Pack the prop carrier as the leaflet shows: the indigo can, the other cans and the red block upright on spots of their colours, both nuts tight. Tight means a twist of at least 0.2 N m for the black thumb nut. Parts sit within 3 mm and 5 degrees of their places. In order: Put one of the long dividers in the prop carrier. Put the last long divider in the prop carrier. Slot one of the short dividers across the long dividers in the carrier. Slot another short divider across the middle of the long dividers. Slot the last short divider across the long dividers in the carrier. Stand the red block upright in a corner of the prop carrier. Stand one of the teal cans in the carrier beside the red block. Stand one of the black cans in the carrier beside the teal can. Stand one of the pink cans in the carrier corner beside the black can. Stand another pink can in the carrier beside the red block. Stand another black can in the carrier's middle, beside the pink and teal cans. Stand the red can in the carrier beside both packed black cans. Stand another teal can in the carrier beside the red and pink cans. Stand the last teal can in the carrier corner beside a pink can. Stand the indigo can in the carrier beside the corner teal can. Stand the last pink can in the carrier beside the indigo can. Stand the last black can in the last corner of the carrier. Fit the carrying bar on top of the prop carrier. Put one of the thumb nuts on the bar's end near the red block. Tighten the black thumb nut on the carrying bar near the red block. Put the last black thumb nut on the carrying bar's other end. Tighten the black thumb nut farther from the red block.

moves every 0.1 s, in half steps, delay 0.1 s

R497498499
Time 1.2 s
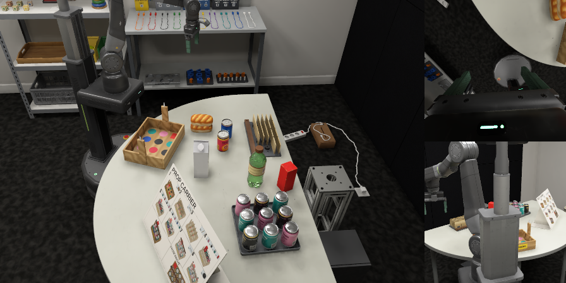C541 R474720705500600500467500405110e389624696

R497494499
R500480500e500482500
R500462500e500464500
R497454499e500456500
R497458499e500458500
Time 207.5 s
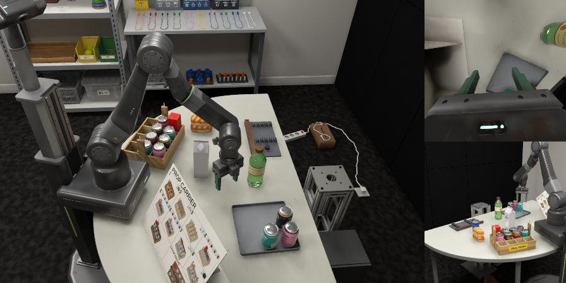C541 R523753474499600500580501559071e460627496

R591522419500494500500
R591522419500494500504
R589520419499494498500
R588518420499494498500
R578518428499494498500
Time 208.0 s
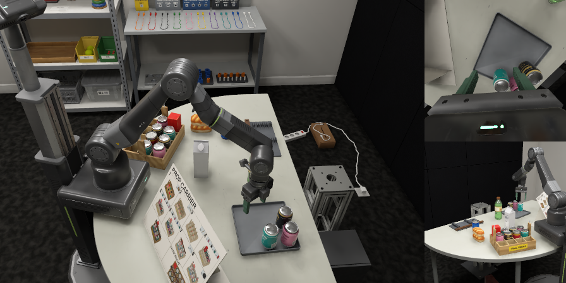C541 R548759452499600500577501564075e478643484

R566516441499496498500
R547510459499496498500
R528504477
R511500489
hold
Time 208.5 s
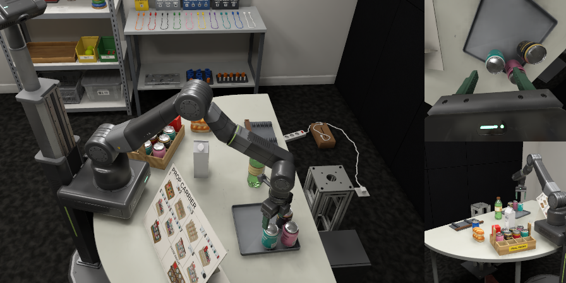C541 R557761444500600500575500566075e485653478

R498500501
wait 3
R496498501
hold
R497498503
hold
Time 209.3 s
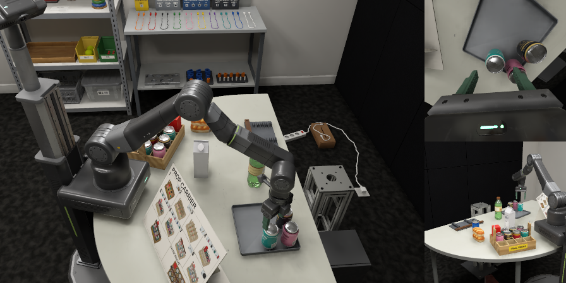C541 R557761444500600500575500566075e485653478

R498498501
hold
R498504501
R498514501
R498530501
R498546501
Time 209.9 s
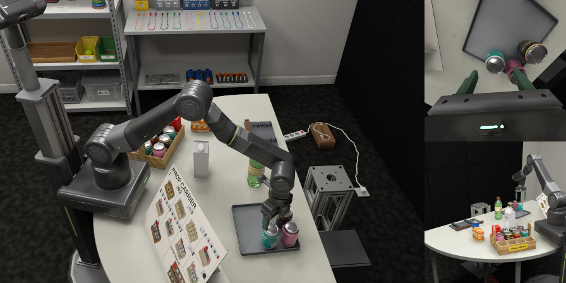C541 R557763445500600500575500566075e486655478

R498554501
R498552501
R498542501
R498528501
R498514501500500500475
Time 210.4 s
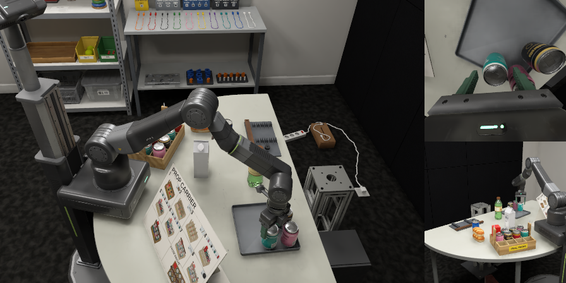C541 R556777445500600500575500566075e491661477

R498506501
hold
hold
hold
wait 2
R498486501499500498490
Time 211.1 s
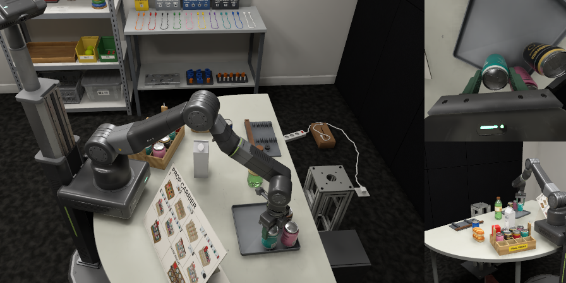C541 R556778445499600500575500566057e491662477

R498470501
R497440503
R492414507
R481396522
R469392537
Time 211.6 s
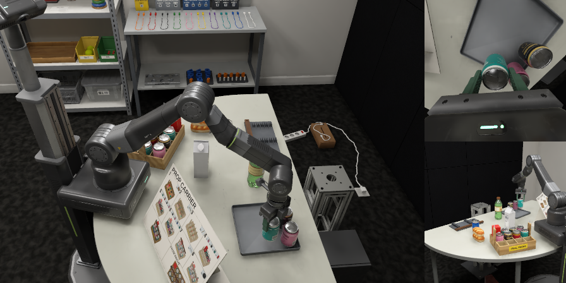C541 R554758448500600500575500566057e484651480

R456398555
R445410570
R436424580
R432436585
R427448589501498502500
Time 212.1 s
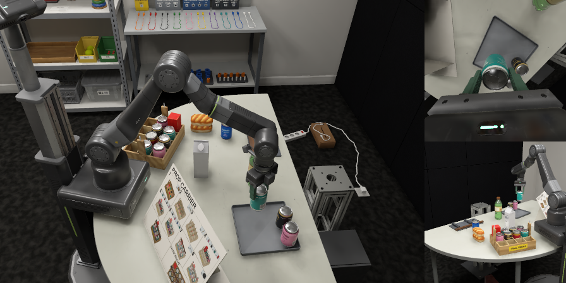C541 R540738465501600499575500566057e465630491

R426456592
R424462595
R423466595
R423472595
R421476596
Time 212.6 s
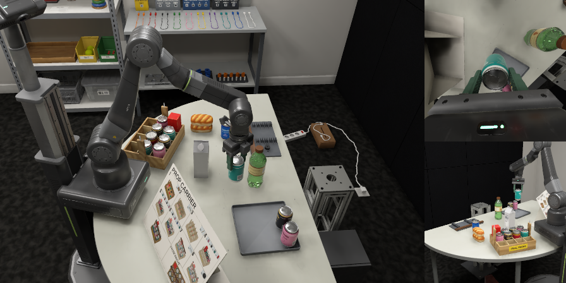C541 R519729491500600499575500566057e443618502

R421478598
R421482598
R421484598
R421484596
R421484596500498500500
